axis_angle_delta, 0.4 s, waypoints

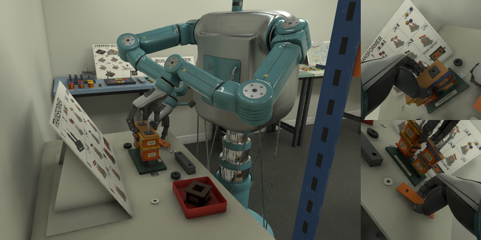R 359 -87 21, 3 0 -100, 100 1 3, 25, tips 15 26 124, 22 66 125, 3 66 126. L 467 5 122, 3 0 -100, -97 25 -3, 52, tips 15 -12 124, 21 -79 125, 4 -79 126. Base. Camera 875 747 451, -56 -75 -34, -80 59 2

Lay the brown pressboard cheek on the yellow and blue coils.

right position: 0.0 -0.1 0.0; gripper: 1.0; thumb: 0.1 1.5 -0.4; index: -0.1 -1.0 -0.3; middle: 0.1 -0.6 -0.2
left position: 0.0 0.0 0.0; rotation: -0.53 0.48 0.70 0.7; gripper: 6.3; thumb: 0.0 0.4 0.0; index: 0.0 -0.7 0.0; middle: 0.0 -0.6 0.0
base: 0.0 0.0 0.0
